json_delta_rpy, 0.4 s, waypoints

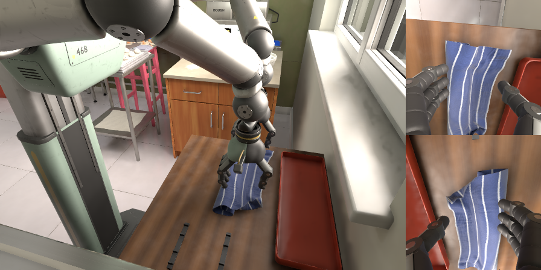R 539 -23 72, 1 3 -100, -100 -5 -1, 79, tips 0 -49 145, 23 48 147, 0 48 147, -23 48 147. L 528 168 71, 0 -2 -100, 100 5 0, 79, tips 0 50 145, 23 -48 147, 0 -48 147, -23 -48 147. Base. Camera 609 -531 557, -28 78 -55, 94 33 -2

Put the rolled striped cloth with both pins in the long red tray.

{"right": {"position": {"x": -31.7, "y": 2.8, "z": -3.6}, "rotation": {"roll": 1.9, "pitch": 0.2, "yaw": 0.0}, "thumb": {"thumb_x": 0.0, "thumb_y": -0.5, "thumb_z": 0.0}, "index": {"index_x": 0.0, "index_y": 0.5, "index_z": 0.0}, "middle": {"middle_x": 0.0, "middle_y": 0.2, "middle_z": -0.1}, "ring": {"ring_x": 0.0, "ring_y": 0.4, "ring_z": 0.0}}, "left": {"position": {"x": -32.5, "y": -15.8, "z": -3.5}, "rotation": {"roll": -1.9, "pitch": -0.5, "yaw": 0.0}, "thumb": {"thumb_x": 0.0, "thumb_y": 0.2, "thumb_z": 0.1}, "index": {"index_x": 0.0, "index_y": -0.4, "index_z": 0.0}, "middle": {"middle_x": 0.0, "middle_y": -0.5, "middle_z": 0.0}, "ring": {"ring_x": 0.0, "ring_y": -0.5, "ring_z": 0.0}}}
